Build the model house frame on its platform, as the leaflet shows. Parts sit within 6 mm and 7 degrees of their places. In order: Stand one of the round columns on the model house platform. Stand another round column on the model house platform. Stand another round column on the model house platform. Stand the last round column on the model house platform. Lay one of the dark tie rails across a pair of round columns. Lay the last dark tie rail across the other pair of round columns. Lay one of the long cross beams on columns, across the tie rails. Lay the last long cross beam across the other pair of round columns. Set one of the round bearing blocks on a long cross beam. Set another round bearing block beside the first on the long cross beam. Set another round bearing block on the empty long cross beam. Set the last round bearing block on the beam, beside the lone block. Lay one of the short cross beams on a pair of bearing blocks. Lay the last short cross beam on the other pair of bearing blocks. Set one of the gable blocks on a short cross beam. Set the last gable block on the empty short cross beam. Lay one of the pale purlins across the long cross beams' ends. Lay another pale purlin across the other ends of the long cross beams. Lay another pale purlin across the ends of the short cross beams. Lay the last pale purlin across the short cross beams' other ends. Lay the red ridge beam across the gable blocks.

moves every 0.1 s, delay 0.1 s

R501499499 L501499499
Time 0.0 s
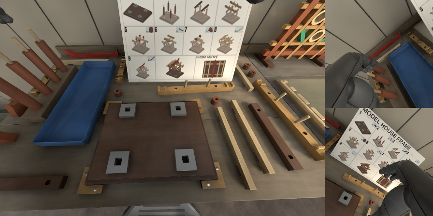C555 R514500288500600500499500600096t515488623i521606624m504606625r487607622l472604602e585486260 L417517306500600500501500400096t515512623i521394624m504394625r487393622l472396602e373517238 E499532

R501497498 L501496498
R501491497501500500500e498497503 L501490497501500500500e501498504
R501484495e498491503 L501483496e502493505
R501478495e498484500 L501477496e502486503
R501475496501500500500e498480498 L501474496e503481502
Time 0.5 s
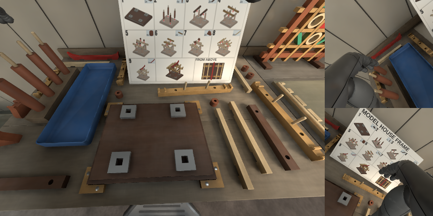C554 R514500289500600501499499600096t515488623i521606624m504606625r487607622l472604602e584488262 L417517307500600501501501400096t515512623i521394624m504394625r487393622l472396602e373519241 E499532

R501471498e497478497 L501470498501500500500e505477502
R501470499e497477496 L502470499e505476501
R501473499e498477495 L501472499e505476500
R501475499e500477494 L501474499e504476499
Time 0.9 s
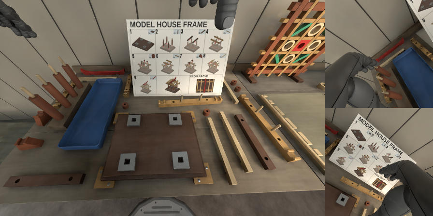C549 R514503296500600502499498600096t515488623i521606624m504606625r487607622l472604602e583493269 L417521315500600502501502400096t515512623i521394624m504394625r487393622l472396602e375525250 E499532

R501476499e500477493 L501476499e504476497
R502478499e500479494 L501478500e503478497
R502478500e500479494 L501477500e504478498
R501478500e500479495 L501477500e504479498
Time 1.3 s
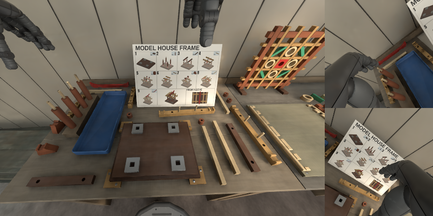C545 R514507305500600501499499600096t515488623i521606624m504606625r487607622l472604602e583498275 L417525323500600502501502400096t515512623i521394624m504394625r487393622l472396602e376530257 E499532

R501477500e500478494 L501477499e504478497
R501477499e499478494 L501477499e504478498
R501478500e499479494 L502478500e504479498
R501479500e499480495 L502478500e505480500
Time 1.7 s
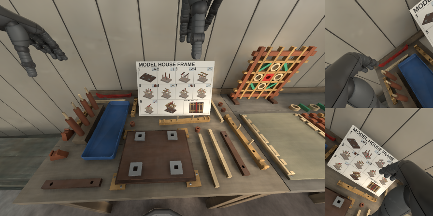C542 R514511312500600501499499600096t515488623i521606624m504606625r487607622l472604602e583501280 L417528331500600502501502400096t515512623i521394624m504394625r487393622l472396602e377533264 E499532

R501479501e499480495 L501478500e505480500
R501479500e499480496 L501478500e505480500
R502478500e499479496 L501479500499500501500e505480499
R502476500499500500500e499478495 L501477500e505479500
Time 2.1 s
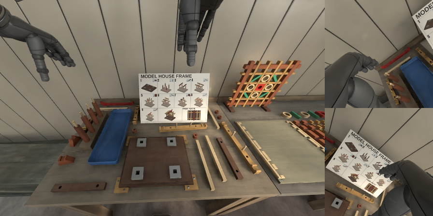C539 R513514319500600501499499600096t515488623i521606624m504606625r487607622l472604602e582504284 L417531337500600501501501400096t515512623i521394624m504394625r487393622l472396602e379536269 E499532

R502478500e499479496 L501478500e505481501
R501480500e499480497 L502479500500500500500e505483501
R501483501e501481498 L501483501e504485500
R501487501e501485498 L501487501e503490501
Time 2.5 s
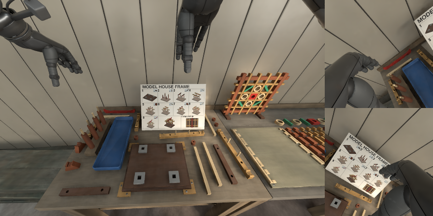C536 R514517325500600500499500600096t515488623i521606624m504606625r487607622l472604602e582507288 L417534344500600500501500400096t515512623i521394624m504394625r487393622l472396602e381540276 E499532

R501493501e500493500 Le504498504
hold
hold
R502498498 L501497499500500500500
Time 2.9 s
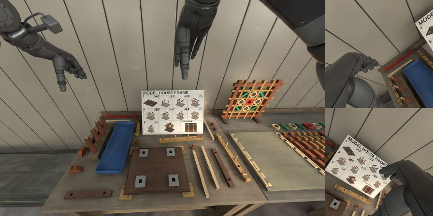C535 R513520329500600500499500600096t515488623i521606624m504606625r487607622l472604602e582509291 L417538347500600500501500400096t515512623i521394624m504394625r487393622l472396602e382544279 E499532

hold
hold
R501498498 E500503
E501519
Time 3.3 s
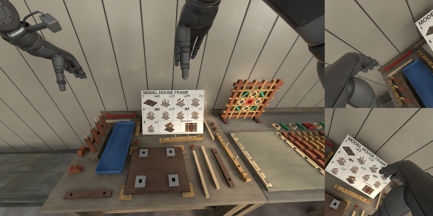C535 R514520328500600500499500600096t515488623i521606624m504606625r487607622l472604602e582509290 L416537347500600500501500400096t515512623i521394624m504394625r487393622l472396602e382544279 E499532

E502541
E502556
E502550
hold
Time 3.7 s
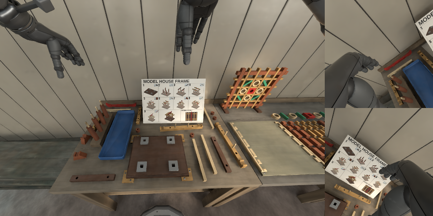C542 R514517330500600500499500600096t515488623i521606624m504606625r487607622l472604602e582506291 L417534349500600500500500400096t515512623i521394624m504394625r487393622l472396602e383541281 E500539

hold
hold
hold
hold
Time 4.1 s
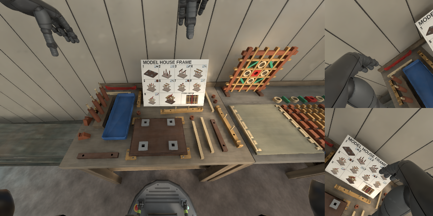C549 R514515331500600500500500600096t515488623i521606624m504606625r487607622l472604602e583504292 L418532351500600500500500400096t515512623i521394624m504394625r487393622l472396602e383539283 E500545

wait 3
Ri501500500r500489501l500498501
Ri502500500m501500500r500458494l502476507
Ri502500500m502500500r502437467l506446496
Rm502500500r503449448l507439468
Rr502477457l505461455
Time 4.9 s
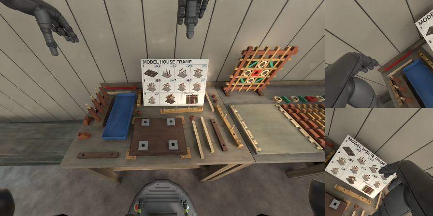C549 R514515331500600500500500600096t515488623i523605624m505606625r488562613l474577609e583504292 L418532350500600500500500400096t515512623i521394624m504394625r487393622l472396602e383539283 E500545

Rl501489465
Rr500500495l500500486
Rr500500498l501500496
R501499499499500501500r500500498l501500498
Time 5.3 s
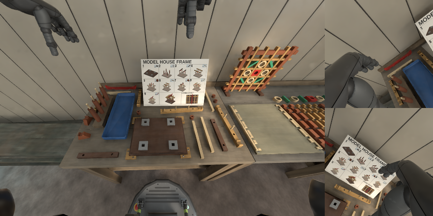C549 R514515331500600500500500600096t515488623i523606624m506606625r490539570l478538563e583504292 L418532350500600500500500400096t515512623i521394624m504394625r487393622l472396602e383539283 E500545

R499500498499500502500r500500498l501500498
R496502498498499505500r500500498
R491505497496499508500r500500498l500500499e503504502
R487506496493498512500e504505502
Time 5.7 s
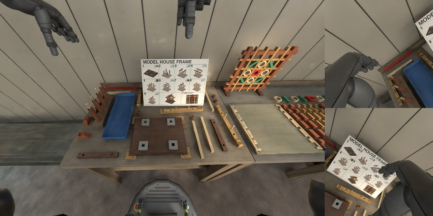C549 R513515331498600499499501600096t515488623i523606624m506606625r490539568l479538561e583505293 L418532351500600500500500400096t515512623i521394624m504394625r487393622l472396602e383539283 E500545

R483507493491498515500r500501499l500501499e505507503
R479507491489498519500r500501499e505511505
R476506488486499522500e507512505
R473504486483500525500e508514505
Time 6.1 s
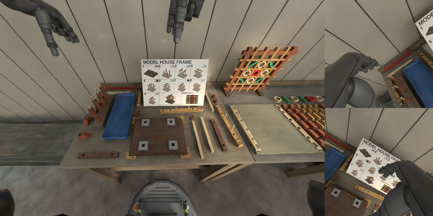C549 R506518329479597487496512599096t515488623i523606624m506606625r490540567l479539560e585508294 L418532351500600500500500400096t515512623i521394624m504394625r487393622l472396602e383539283 E500545

R472499484479501528500e509515505
R471494482475502531500e509518506
R472486481471504534500e512520505
R475478482467506536500e512521505
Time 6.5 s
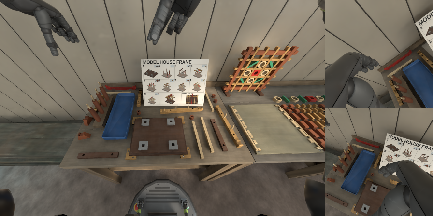C549 R493518322446576464488535593096t515488623i523606624m506606625r490540566l479539560e588513296 L418532351500600500500500400096t515512623i521394624m504394625r487393622l472396602e383539283 E500545

R480469485462507537500e513524505
R486460491457508538500e511523505
R494453500451509538500e513527504
R503449511446510538500e514526502
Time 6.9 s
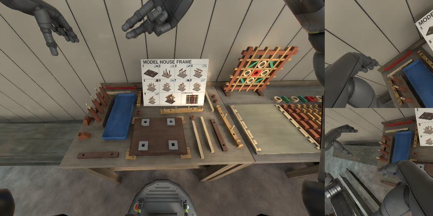C549 R483505316418519446470566569096t515488623i523606624m506606625r490540566l479539560e592522298 L418532350500600500500500400096t515512623i521394624m504394625r487393622l472396602e383539283 E500545

R514449524441509538500e514527501
R521453534438508536500e513525501
R519463538435505532500e509521501
R507473534433501526500e501509502
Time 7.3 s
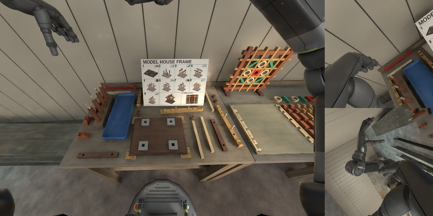C549 R486483325422443474438577515096t515488623i523606624m506606625r490540566l479539560e597531298 L418532350500600500500500400096t515512623i521394624m504394625r487393622l472396602e383539283 E500545

R494487529431497521500e496500503
R485499526430495517500e493495504
R483514528429495515500e492494503 Le500500501
R491518530431498516500e495492500
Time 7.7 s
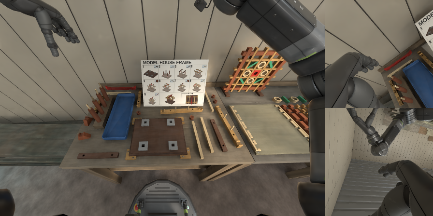C548 R486476341443427539419540456096t515488623i523606624m506606625r490540566l479539560e597533299 L418533351500600500500500400096t515512623i521394624m504394625r487393622l472396602e383539283 E500545

R512508531438505518500e504487494 Le500502501
R540488528449513519500e514483486
R561478522460518520500e524485479
R569475513465519519500e525483476
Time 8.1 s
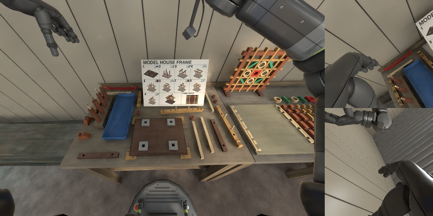C549 R490481355460471587415477453096t515488623i523606624m506606625r490540566l479539560e598528297 L418533350500600500500500400096t515512623i521394624m504394625r487393622l472396602e383539283 E500545

R570480505467519520500e523485476
R567487498468518519500e523486474
R562495492470517519500
R559499486472517518500
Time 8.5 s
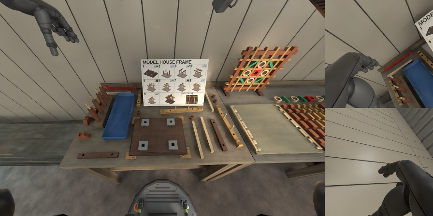C549 R517475359486508599419441493096t515488623i523606624m506606625r490540566l479539560e607522288 L418532350500600500500500400096t515512623i521394624m504394625r487393622l472396602e383539283 E500545

R554505481473516517500
R550515481473515516500
R546534487470514515500
R543558497464514514500e514507486
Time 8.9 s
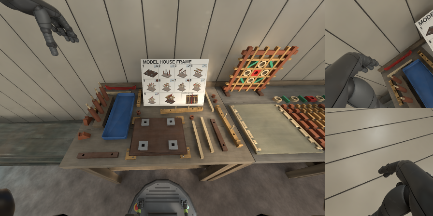C549 R539478353500542591438429533096t515488623i523606624m506606625r490540566l479539560e615520279 L418532351500600500500500400096t515512623i521394624m504394625r487393622l472396602e383539283 E500545

R540579504460514512500e514513489
R536588504459514511500e512517493
R531587498460514509500e510520497
R527579490463513507500e508517497
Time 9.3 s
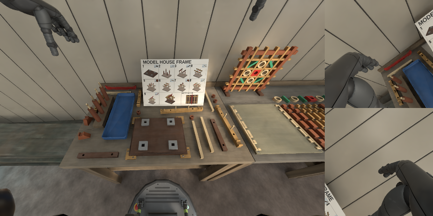C549 R555508352503581558460448575096t515488623i523606624m506606625r490540566l479539560e620525274 L418532351500600500500500400096t515512623i521394624m504394625r487393622l472396602e383539283 E500545

R522565485469511505500e507512495
R519552483474509504500e506510495
R515540484479508503500
R511529487484506502500
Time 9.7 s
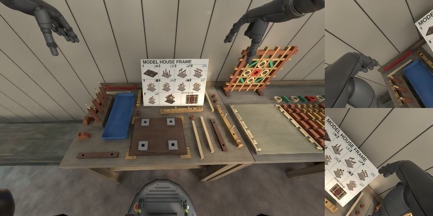C549 R564536345502599517476484596096t515488623i523606624m506606625r490540566l479539560e624531272 L418532351500600500500500400096t515512623i521394624m504394625r487393622l472396602e383539283 E500545

R507519490489504501500
R503509494
hold
R500499499500500500500
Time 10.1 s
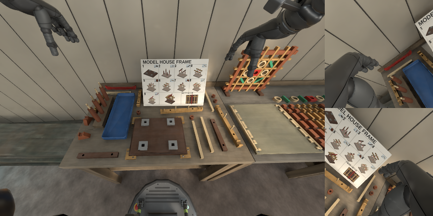C549 R567545341500600500483500598096t515488623i523606624m506606625r490540566l479539560e625533271 L418532351500600500500500400096t515512623i521394624m504394625r487393622l472396602e382539283 E500545

R500499499
R500499499
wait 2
R500498498
R500497498
hold
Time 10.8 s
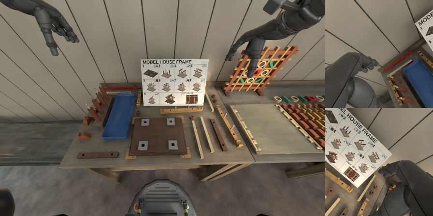C549 R567545341500600500483500598096t515488623i523606624m506606625r490540566l479539560e625533271 L418532351500600500500500400096t515512623i521394624m504394625r487393622l472396602e383539283 E500545

R500498498
hold
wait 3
Li501500500m501500500r500516501l500505502
Li502500500r500543492l502529507
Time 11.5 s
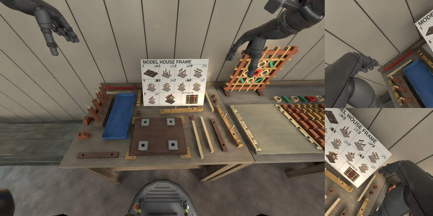C549 R567545341500600500483500598096t515488623i523606624m506606625r490540566l479539560e625533271 L418532351500600500500500400096t515512623i521394624m504394625r487393622l472396602e383539283 E500545

Li502500500m502500500r502562465l506558491
Lr503548448l507558463
Lr502522458l505532455
Ll501507470
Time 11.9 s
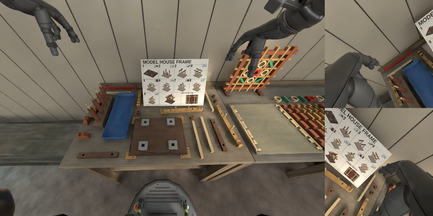C549 R567545341500600500483500598096t515488623i523606624m506606625r490540566l479539560e625533271 L418532351500600500500500400096t515512623i523394624m506394625r489457589l478454593e383539283 E500545

Lr500500495l500500490
Lr500500498l501500498
Lr500500498l501500498 B497493502
Lr500500498 B491481505
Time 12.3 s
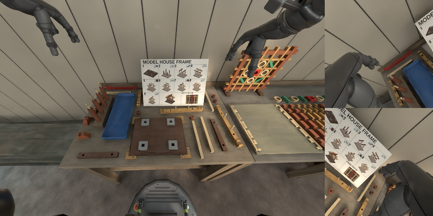C549 R567545341500600500483500598096t515488623i523606624m506606625r490540566l479539560e625533271 L418532351500600500500500400096t515512623i523394624m506394625r490461569l479462563e383539283 E500545

Ll500500498 B485468508
Lr500499499l500500498 B484465509
Lr500499499 B487471507
hold
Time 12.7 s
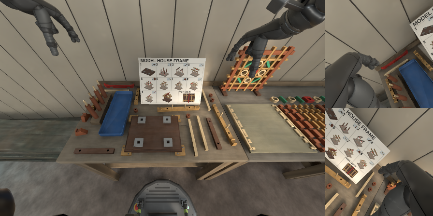C549 R568545340500600500483500598096t515488623i523606624m506606625r490540566l479539560e626533270 L418532350500600500500500400096t515512623i523394624m506394625r490461567l479461561e384539283 E500545

Ll500500499
hold
hold
hold
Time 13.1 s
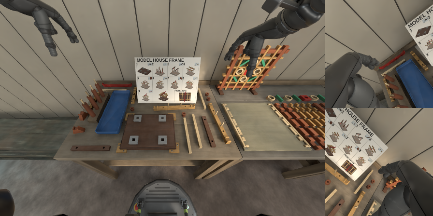C549 R566545341500600500482500598096t515488623i523606624m506606625r490540566l479539560e624533272 L416532351500600500500500400096t515512623i523394624m506394625r490460566l479461560e382539282 E500545

hold
hold
hold
hold
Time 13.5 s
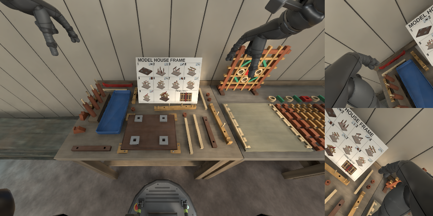C549 R568545341500600500483500598096t515488623i523606624m506606625r490540566l479539560e624533271 L418532350500600500500500400096t515512623i523394624m506394625r490460566l479461560e382539283 E500545

hold
hold
L496510503500497500500t500497501i500506501m500503500
L492522509500492500500t500491501i500512501m500509500
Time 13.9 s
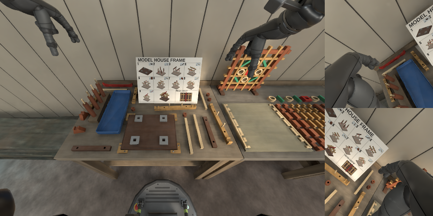C549 R567545341500600500483500598096t515488623i523606624m506606625r490540566l479539560e625533271 L418532351500600500500500400096t515512623i523394624m506394625r490460566l479461560e383539283 E500545

L486535516500487500500t500488501i501514501m500512500
L483541521500483500500t500489500i501512500m500512500
L482544522500480500500t500489500i500511500m500512500
L483543521500479500500t500487500i500511500m500512500
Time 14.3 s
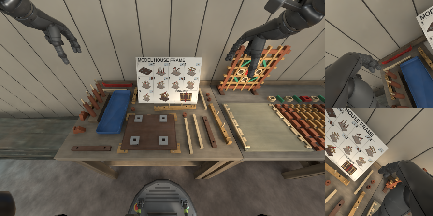C549 R567545341500600500483500598096t515488623i523606624m506606625r490540566l479539560e625533271 L413544357500600500515500401078t515500624i524410626m506406625r490460566l479461560e381544282 E500545

L484540519501479500500t500486500i500511500m500512500
L485538518501479501500t500488500i500505500m500511500
L485537518500479501500t500497500i500504500m500505500
L485537519500479500500t500498500m500504500e507509508
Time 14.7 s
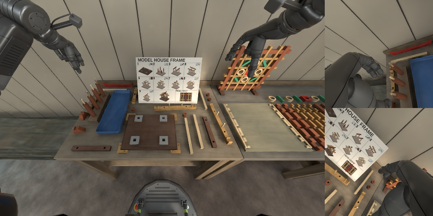C549 R567545341500600500483500598096t515488623i523606624m506606625r490540566l479539560e625533271 L406561365500600500543500409048t515485624i524422626m506421625r490460566l479461560e381551283 E500545

L485537519500480500500t500498500i500503500
L484538518500479500500t501487498i499507499m500507498r500500498l500499498
L485540518500479500500t500499500i500501500m500501500r500500499l501500500
L485543518501479500500i500498500m500499500
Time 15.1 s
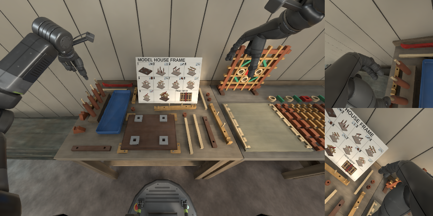C549 R567545341500600500483500598096t515488623i523606624m506606625r490540566l479539560e625533271 L400576372500600499566499425039t515480624i524426625m506426625r490460566l478461559e385555286 E500545

L486546518501481501500t499505501r500500501l500500501
L487548516500482501500
L491544510500486501500
L495534504500492500500
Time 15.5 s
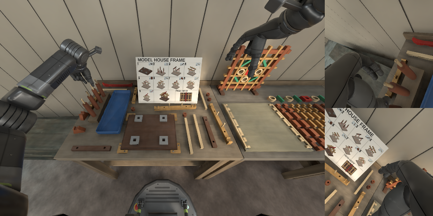C549 R567545341500600500483500598096t515488623i523606624m506606625r490540566l479539560e625533271 L395594380500600499584499445042t515482625i524424625m506425625r490460566l478461560e391561292 E500545

L498518500501497500500
L500506499
hold
hold
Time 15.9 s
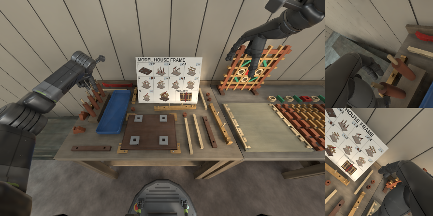C549 R567545340500600500483500598096t515488623i523606624m506606625r490540566l479539560e625533271 L393603381500600500588500452042t515482625i524424625m506425625r490460566l478461560e393565293 E500545

hold
hold
L500498499
L500497498
hold
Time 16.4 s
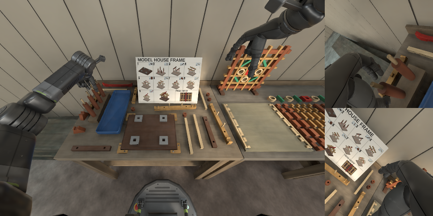C549 R567545340500600500483500598096t515488623i523606624m506606625r490540566l479539560e625533271 L393603381500600500587500452042t515482625i524424625m506425625r490460566l478461560e393565293 E500545

hold
hold
L501505499500499500500e501499501
L501513499
L501518499
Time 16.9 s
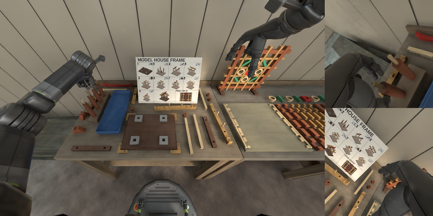C549 R567545341500600500483500598096t515488623i523606624m506606625r490540566l479539560e625533271 L393604381500600500588500452042t515482625i524424625m506425625r490460566l478461560e393565293 E500545

L500518499
L500513499
L500509499
hold
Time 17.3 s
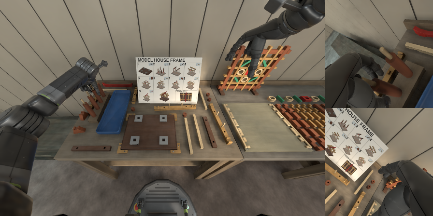C549 R567545341500600500483500598096t515488623i523606624m506606625r490540566l479539560e625533271 L394611381500600500588500452042t515482625i524424625m506425625r490460566l478461560e394568292 E500545

hold
hold
Lt500496500i500503500m500502500
Lt500494500i500505500m500504500
Lt500494500i500505500m500504500
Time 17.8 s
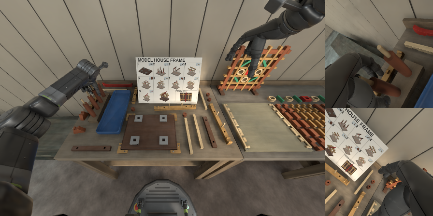C549 R567545341500600500483500598096t515488623i523606624m506606625r490540566l479539560e625533271 L394612381500600500588500452039t515480625i524426625m506426625r490460566l478461560e394569292 E500545

Lt500495500i500505500m500504500
Lt500495500i500505500m500504500
Lt500496500i500505500m500504500
Lt500495500i500505500m500504500
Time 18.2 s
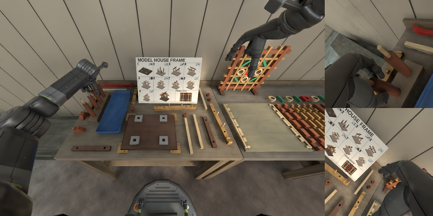C549 R567545341500600500483500598096t515488623i523606624m506606625r490540566l479539560e625533271 L394612381500600500588500452026t515473625i524432625m506431625r490460566l478461560e394569292 E500545

Lt500495500i500505500m500504500
Lt500495500i500505500m500504500
Lt500501499i500500499m500504500
Lt500495498i500502499m500501499
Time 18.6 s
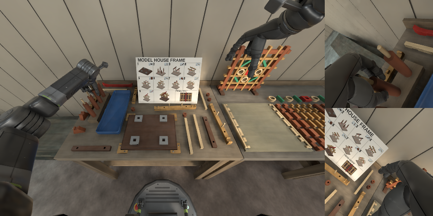C549 R567545341500600500483500598096t515488623i523606624m506606625r490540566l479539560e625533271 L394612381500600500588500452020t515471625i524437626m506435625r490460566l478461560e394569292 E500545

Lt501490497i499504499m500502499r500500498l501500498
Lt501487497i499505499r500500497
Lt501491498m500503499l501499497
L500498499r500500497
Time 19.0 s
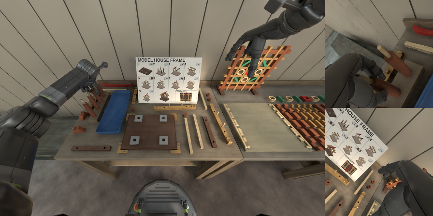C549 R567545341500600500483500598096t515488623i523606624m506606625r490540566l479539560e625533271 L394612381500600500588500452019t515469624i524436626m506435625r490460564l479461558e394569292 E500545

L500491499r500500497l501500498
L500483499r500500497l500500498
L504478498500501500500r500500497l500500498
L511479496500503500500t501491498m500504499l500500498
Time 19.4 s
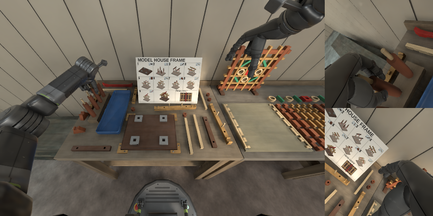C549 R567545341500600500483500598096t515488623i523606624m506606625r490540566l479539560e625533271 L394608381500600500588500452019t515469624i524436626m506435625r490460561l479460555e394567292 E500545

L525481493500508500500r500499497l500499498
L537482489500513500500m500504498l500499498
L546484486500517500500i499506498l500499498e496497498
L549486485500518500500t501490497r500499498e497497498
